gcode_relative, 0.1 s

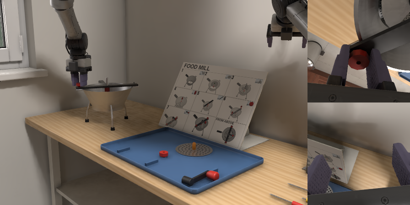R 385 -132 377, 72 -1 -70, -1 -100 0, 94. L 373 678 189, 0 0 -100, -2 -100 0, 29. Base. Camera -881 -168 447, 90 37 -23, 37 -93 0

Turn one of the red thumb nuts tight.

T2 G91 G1 X0.0 Y0.0 Z0.0 A0.0 B0.0 C-11.3 S15.9
